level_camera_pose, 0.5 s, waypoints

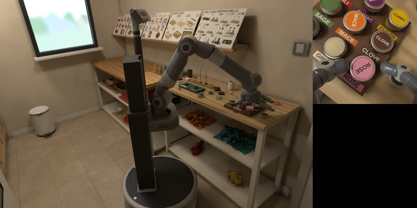R 565 625 1210, 28 82 50, 92 -9 -37, 54, tips 0 -40 162, 30 121 160, 0 37 164, -30 123 158. Base. Camera 675, -3 42 91, 100 8 0
R641656552528582550592491463054t500500500i500500500m500500500r500500500 B500500500

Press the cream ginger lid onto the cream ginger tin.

R650651560533585542586491450054t500500499i500503498m500501500
